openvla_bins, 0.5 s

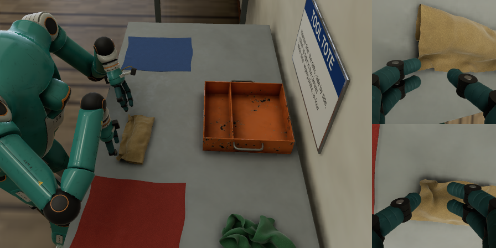R -248 77 1257, 9 57 82, -21 -79 57, 30, tips 0 -24 145, 12 23 147, -12 23 147. L -229 -72 1408, 30 90 33, -4 36 -93, 30, tips 0 24 146, 12 -23 147, -12 -23 146. Base. Camera 1022, 0 -70 -71

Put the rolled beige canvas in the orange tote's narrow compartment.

134 127 127 123 109 109 144 128 110 128 128 145 128 128 146 128 135 126 124 130 98 115 144 128 145 128 128 111 128 128 111 128 128 128 128
